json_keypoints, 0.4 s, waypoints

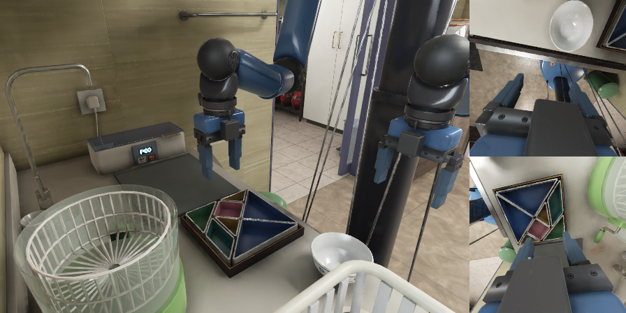R 502 -52 180, 1 0 -100, 100 1 1, 60. L 274 230 186, 0 0 -100, 0 -100 0, 94. Base. Camera 800 427 473, -52 -74 -43, -82 58 -1
{"right": {"points": [501.2, -52.1, 299.7, 461.9, -52.1, 179.5, 541.9, -51.0, 180.0]}, "left": {"points": [274.3, 229.5, 305.7, 274.3, 172.5, 185.7, 274.3, 286.5, 185.7]}, "base": [0.0, 0.0, 0.000]}

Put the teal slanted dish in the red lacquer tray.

{"right": {"points": [499.2, -53.1, 301.2, 459.6, -53.3, 181.1, 539.5, -52.2, 181.3]}, "left": {"points": [274.8, 229.7, 305.5, 274.7, 172.7, 185.5, 274.8, 286.7, 185.5]}}
